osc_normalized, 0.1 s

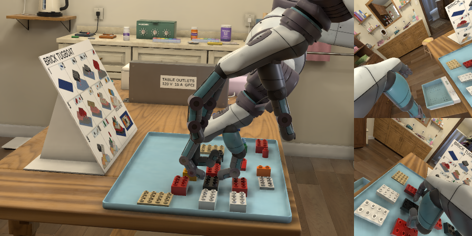R 683 252 28, 0 0 -100, 99 14 0, 11, tips 24 36 133, 26 81 135, 8 54 93. L 582 542 215, 0 0 -100, -94 -33 0, 119, tips 22 14 152, 30 -130 154, 6 -130 154. Base. Camera 458 1436 438, 24 -94 -23, -97 -26 4

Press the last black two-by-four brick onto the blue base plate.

[0.000, 0.000, -0.009, 0.000, 0.000, 0.000, 0.81, 0.000, 0.000, 0.000, 0.000, 0.000, 0.000, 0.000, 0.000, 0.000, 0.000, 0.000, 0.000, 0.000, 0.000, 0.000, -1.00, 0.000, 0.000, 0.000, 0.000, 0.000, 0.000, 0.000, 0.000, 0.000, 0.000, 0.000, 0.000]
